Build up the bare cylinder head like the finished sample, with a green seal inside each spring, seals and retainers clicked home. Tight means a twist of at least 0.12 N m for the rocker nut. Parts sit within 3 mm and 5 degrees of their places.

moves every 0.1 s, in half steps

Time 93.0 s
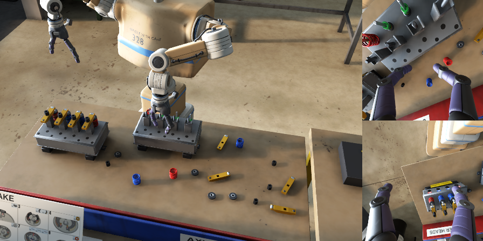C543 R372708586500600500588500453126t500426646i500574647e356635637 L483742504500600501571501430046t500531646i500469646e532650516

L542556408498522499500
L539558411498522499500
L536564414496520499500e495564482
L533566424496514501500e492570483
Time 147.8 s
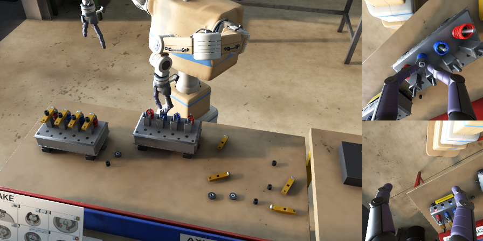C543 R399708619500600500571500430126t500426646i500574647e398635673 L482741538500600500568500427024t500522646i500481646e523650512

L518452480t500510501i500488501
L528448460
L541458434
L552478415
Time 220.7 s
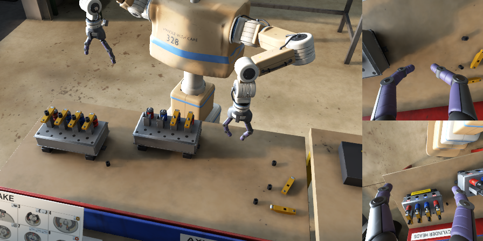C543 R411708585500600500589500453126t500426646i500574647e394635636 L558746499499600501592501460034t500526646i500475647e604657519

L595536449499512498500
L593536449498512499500
L593538449498512499500
L595538449498512499500
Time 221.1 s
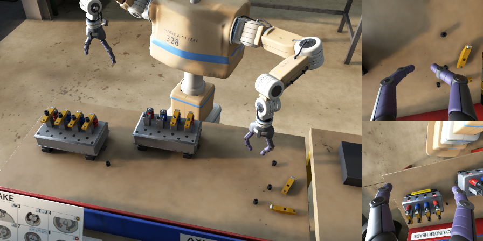C543 R412708585500600500589500453126t500426646i500574647e395635636 L578754487499600501588501452034t500526646i500475647e614663522

L592536451499512498500e518538503
L590534450499514498500e511540499
L592532451498512499500e500534494
L585528453496512499500e489530489
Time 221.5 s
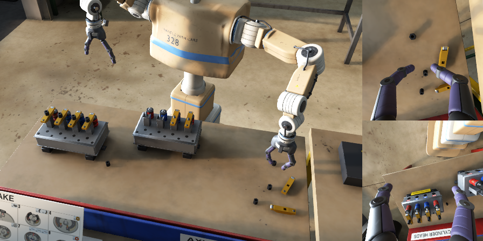C543 R412708585500600500589500453126t500426646i500574647e395635636 L598762477499600501583501444034t500526646i500475647e616671522

L569520459e479526486
L549514472499506498500e474524482
L525506484e479518486
L510500494e488510492
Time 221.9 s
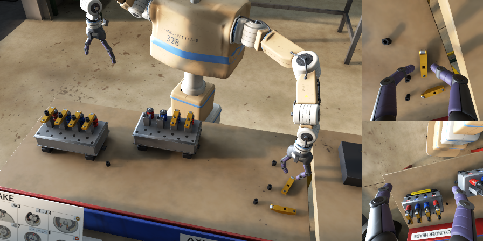C543 R412708585500600500589500453126t500426646i500574647e395635636 L610766470500600501580501441034t500526646i500475647e613676520

hold
hold
hold
L498496501
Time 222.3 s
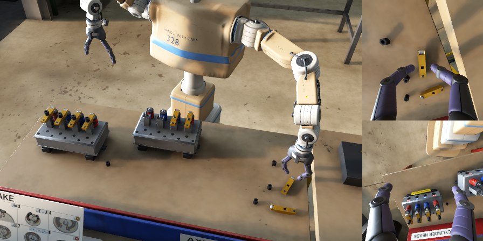C543 R412708585500600500589500453126t500426646i500574647e395635636 L610767469500600500580500440034t500526646i500475647e612676520

hold
hold
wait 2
L496496505
L496494505
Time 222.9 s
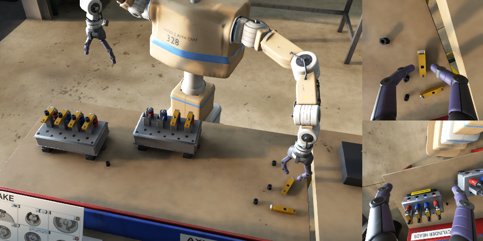C543 R412708585500600500589500453126t500426646i500574647e395635636 L610767469500600500580500441034t500526646i500475647e612676520

L496494505
hold
hold
hold
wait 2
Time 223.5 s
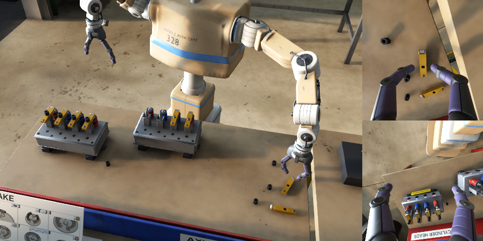C543 R412708585500600500589500453126t500426646i500574647e395635636 L610766470500600500580500441034t500526646i500475647e613676520

L499512502
L499528502
L499540502
L499542502498500501500
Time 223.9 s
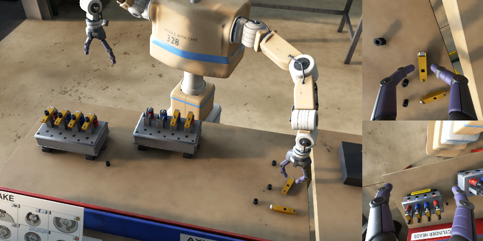C543 R412708585500600500589500453126t500426646i500574647e395635636 L610772469500600501580500441034t500526646i500475647e611679519

L499536504
L499524504
L498512501
L499504502
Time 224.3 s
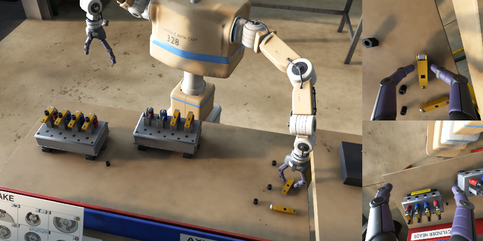C543 R412708585500600500589500453126t500426646i500574647e395635636 L610779469499600500580500441034t500526646i500475647e610682519

hold
hold
hold
Lt500495500i500505500
hold
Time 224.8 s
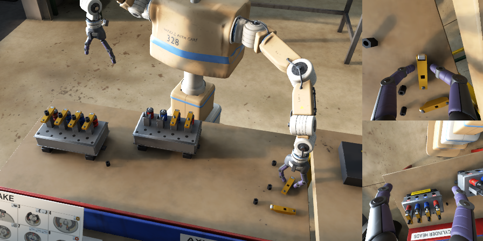C543 R412708585500600500589500453126t500426646i500574647e395635636 L610779469499600500580500440032t500524646i500476647e610683519

Lt500495500i500505500
Lt500495500i500505500
Lt500495500i500505500
Lt500495500i500505500
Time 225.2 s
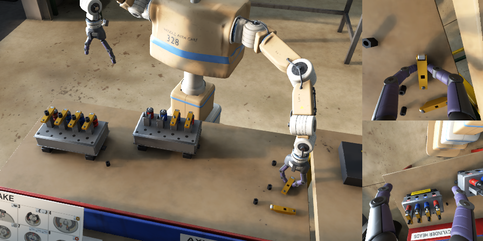C543 R412708585500600500589500453126t500426646i500574647e395635636 L610779469499600500580500441017t500517646i500483647e610683519

Lt500495500i500502500
Lt500492497i500512495
Lt500484492i500525488
Lt500478488i500534481
L495490505
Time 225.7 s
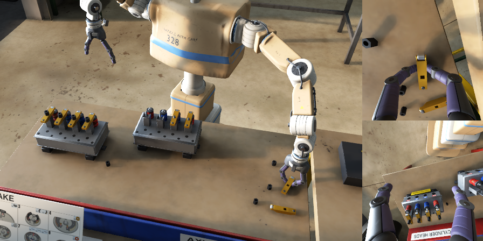C543 R412708585500600500589500453126t500426646i500574647e395635636 L610779469499600500580500441013t500514645i500484646e610683519

L489478509i500534482
L474466518500498500500
L453456529500496500500
L436450538500492500500
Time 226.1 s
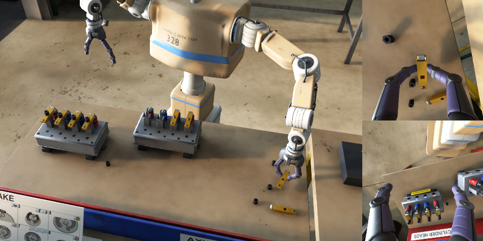C543 R412708585500600500589500453126t500426646i500574647e394635636 L603772473500600499582500442013t500514645i500484646e614679521

L419446546500488500500
L412444551502484501500
L407444553502482501500e488476497
L407448553502482501500e482464491
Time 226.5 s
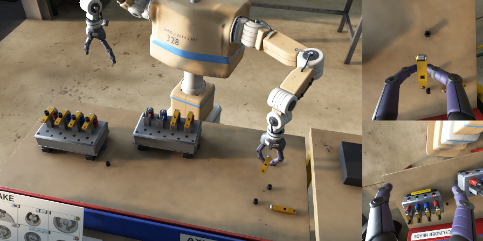C543 R412708585500600500589500453126t500426646i500574647e395635636 L584761483500600499588500452013t500514645i500484646e617674522

L407448553502484501500e473456486
L409448554502484501500e465454484
L409448554502482501500e453454481
L409450554502482501500e447454481
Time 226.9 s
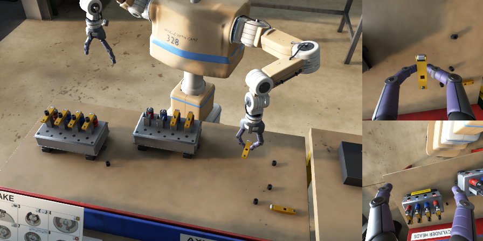C543 R412708585500600500589500453126t500426646i500574647e395635636 L568752493500600499592499462013t500514645i500484646e610665520

L409448554502482501500e440452484
L407446553501482502500e431446487
L409448552501484502500e427446493
L409446552502484501500e425452494
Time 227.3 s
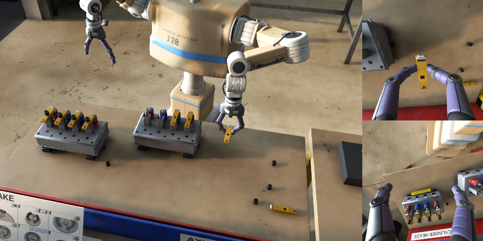C543 R411708585500600500589500453126t500426646i500574647e395635636 L546741505500600499597499475013t500514645i500484646e597654517

L409446554504482501500e419450501
L409446552504482501500e419446509
L412448551501484502500e420452513
L421452547499486502500
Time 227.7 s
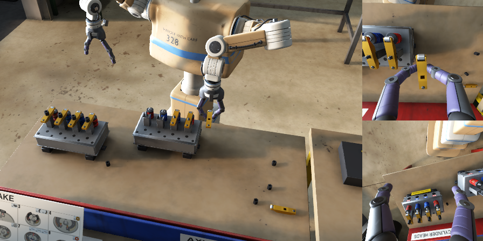C543 R411708585500600500589500453126t500426646i500574647e395635636 L529731514500600499599500486013t500514645i500484646e581643519

L441462536502488501500
L463474523502492501500
L482486512
hold
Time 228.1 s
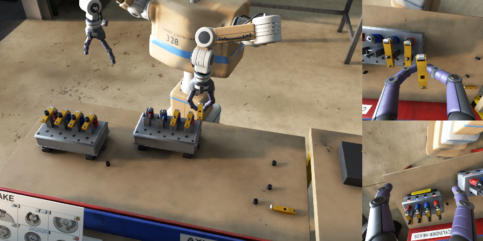C543 R411708585500600500589500453126t500426646i500574647e395635636 L520726519500600500600500492013t500514645i500484646e572640521

L501498502499500502500
hold
hold
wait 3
L504498499
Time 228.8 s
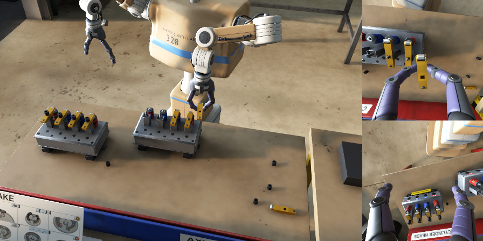C543 R411708585500600500589500453126t500426646i500574647e394635636 L520726519500600500600500492013t500514645i500484646e573640521

hold
hold
L504498501
hold
hold
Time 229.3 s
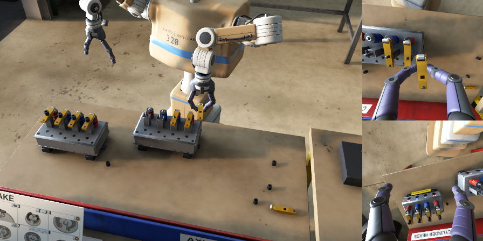C543 R411708585500600500589500453126t500426646i500574647e394635636 L520726519500600500600500492013t500514645i500484646e573640521

B502501492
B506503476
B511505457
L500498500 B515506444
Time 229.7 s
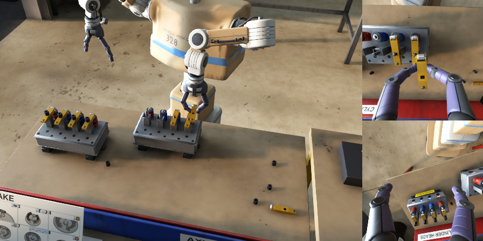C543 R409708590500600500585500448126t500426646i500574647e396635641 L514726517500600500599500485013t500514645i500484646e566640514

B517507439
B517507438
B514506444
B511505456
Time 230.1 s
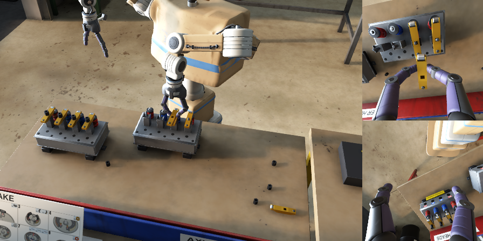C543 R404708602500600500574500432126t500426646i500574647e400635655 L493726511500600500594500467013t500514645i500484646e546640501

B507503473
hold
hold
hold
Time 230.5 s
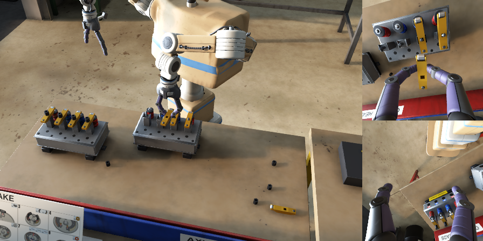C543 R403708605500600500572500430126t500426646i500574647e402635659 L489726511500600500593500464013t500514645i500484646e540640497

L494498509500498500500 B500500500
L485502519
L470504533500494500500
L458506547500492500500
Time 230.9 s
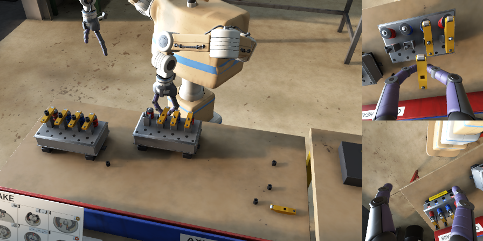C543 R403708605500600500572500430126t500426646i500574647e402635659 L484727516500600500594500467013t500514645i500484646e535640499

L447508556500490500500
L443510563500488500500
L441514565499488502500
L443516563499490502500e434512544
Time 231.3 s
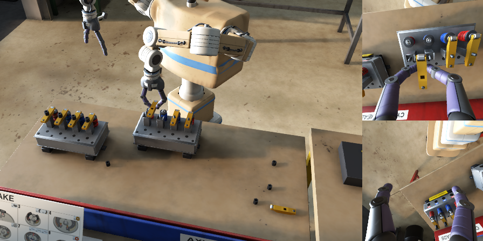C543 R403708605500600500572500430126t500426646i500574647e402635659 L472730529500600500597500475013t500514645i500484646e521643506

L458516549499492502500e448512538
L470516535501492502500e462514527
L485512517
L496506505
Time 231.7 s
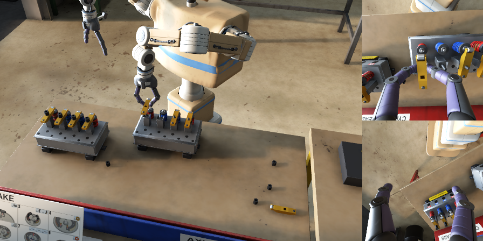C543 R403708605500600500572500430126t500426646i500574647e402635658 L466733535500600500598500479013t500514645i500484646e512645512

L502500501500500500500
hold
hold
L504496501
hold
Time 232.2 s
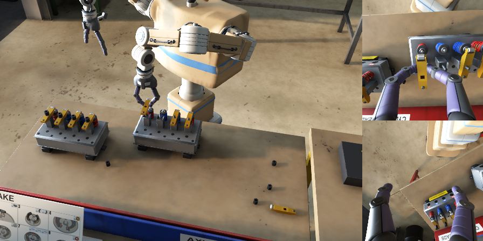C543 R403708605500600500572500430126t500426646i500574647e402635659 L466733535500600500598500479013t500514645i500484646e512645513

hold
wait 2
L506498500498500501500
L506500500497500503500
L506502500497500503500
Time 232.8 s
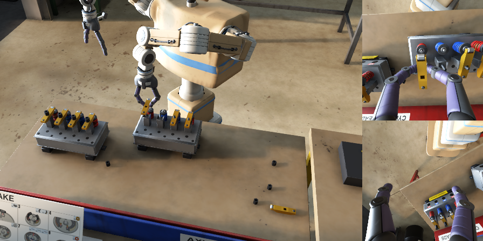C543 R403708605500600500572500430126t500426646i500574647e402635659 L466734535500600499598500479013t500514645i500484646e512645512

L504504501
L504508501
L504512501
L504518501
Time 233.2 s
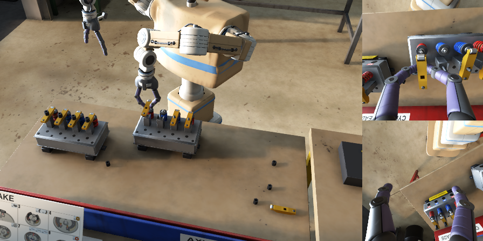C543 R403708605500600500572500430126t500426646i500574647e402635659 L466736535499600498598501479013t500514645i500484646e512646512

L504522501
L504524499
L502522499
L502516501
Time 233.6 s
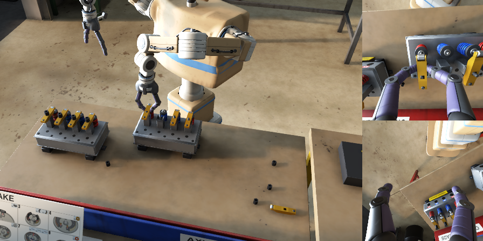C543 R403708605500600500572500430126t500426646i500574647e402635659 L466741535499600498598501479013t500514645i500484646e511650511

L504510501
hold
hold
hold
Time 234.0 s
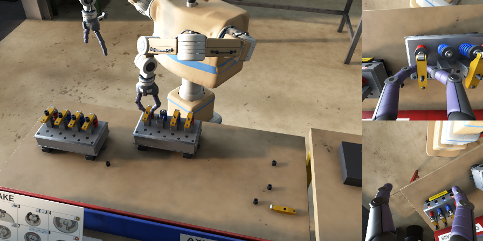C543 R403708605500600500572500430126t500426646i500574647e402635659 L466743535499600498598501479013t500514645i500484646e510651511

Lt500489496i500518493
Lt500501500i500501500
Lt500502500i500498500
Lt500504500i500496500
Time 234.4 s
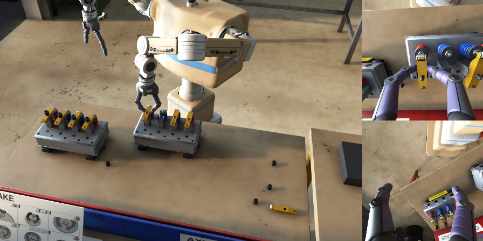C543 R403708605500600500572500430126t500426646i500574647e402635659 L466743535499600498598501479018t500517646i500482647e510651511

Lt500508500i500492500
Lt500508500i500492500
Li500496500
L502498501
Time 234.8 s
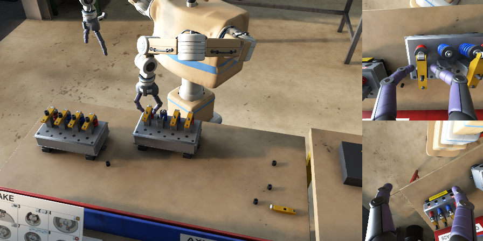C543 R403708605500600500572500430126t500426646i500574647e402635659 L466743535499600498598501479033t500525646i500475647e510651511

L502492501
L504478499
L511460491500502500500
L523446475502506499500
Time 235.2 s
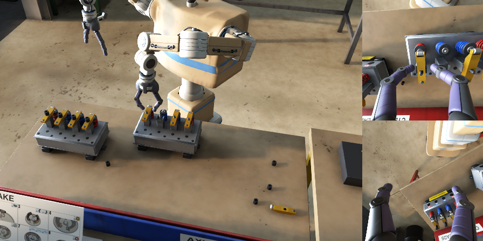C543 R403708605500600500572500430126t500426646i500574647e402635659 L467739534499600498598501478033t500525646i500475647e512648511

L542448453505512497500
L562464432503522497500e569472461
L573482421501530498500e578480457
L577494415500532500500e583492454
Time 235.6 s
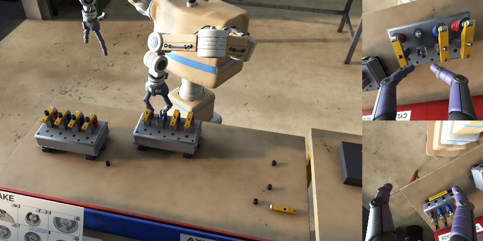C543 R403708605500600500572500430126t500426646i500574647e402635658 L480731519500600500592500461033t500525646i500475647e526642503

L578502418500532500500
L580506418498532499500
L582510421498532499500
L582514421499534498500
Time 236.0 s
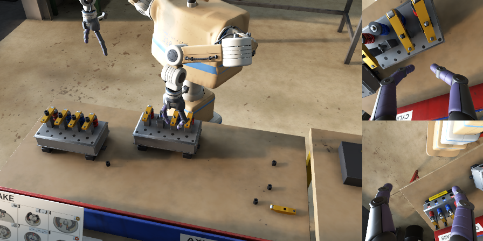C543 R403708605500600500572500430126t500426646i500574647e402635659 L496733502499600500581501441033t500525646i500475647e545644494

L581516423499532498500e576514479
L583516425498532499500e575514485
L582518427498532499500e573518489
L582518429498532499500e569522492
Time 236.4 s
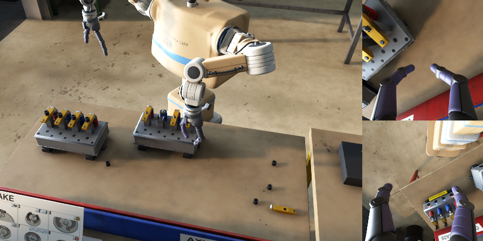C543 R403708605500600500572500430126t500426646i500574647e402635659 L513737485500600500565501424033t500525646i500475647e562647490

L584520428498532499500e566524495
L585520430498534499500
L587522432499534498500
L588522435499532498500e552538500
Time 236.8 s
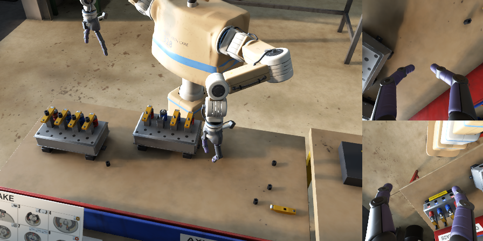C543 R403708605500600500572500430126t500426646i500574647e402635659 L528742472499600501548501412033t500525646i500475647e577653489

L590524435498532499500
L592526438498534499500
L591524442498534499500e536536504
L592526442498532499500e531540502
